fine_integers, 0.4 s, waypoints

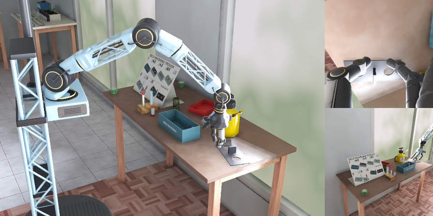R 784 -320 866, 1 10 -99, 10 99 10, 36, tips 0 -31 176, 30 123 158, 0 28 178, -30 117 164. Base. Camera -65 -1912 1855, 30 86 -41, 94 -33 0
78391,-31982,86607,1630,31313,1604,3624,0,-3123,17582,3034,12328,15834,0,2831,17804,-3034,11693,16365,0,0,0

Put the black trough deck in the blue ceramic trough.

86674,-33482,86802,1630,31312,1602,3636,0,-3113,17591,3034,12495,15745,0,2871,17814,-3034,12274,15907,1,0,1
